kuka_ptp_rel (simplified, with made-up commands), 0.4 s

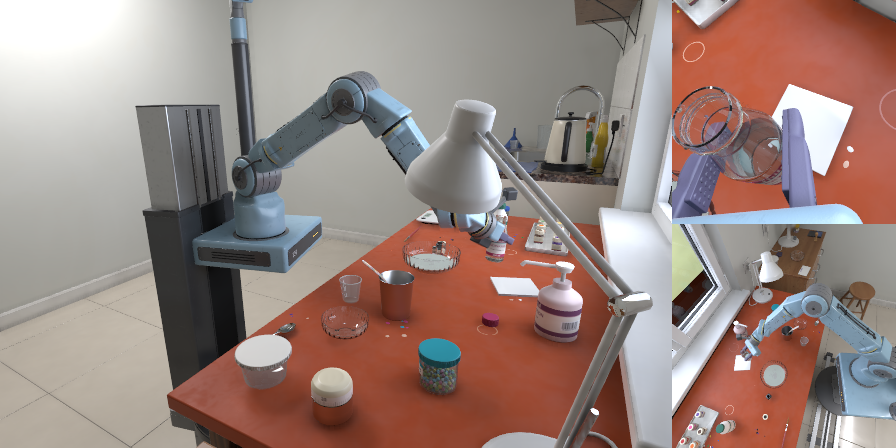R joints 25 55 14 90 79 44 31, 736 -48 132, 65 57 -50, 65 -76 -2, 41. Torso joints 503. Base. Camera 603 -1033 446, -27 92 -28, 96 28 -2

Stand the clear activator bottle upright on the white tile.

PTP_REL {A1 -1.33, A2 9.56, A3 1.12, A4 -11.36, A5 0.17, A6 2.40, A7 -1.10}
GRIP(35.8)
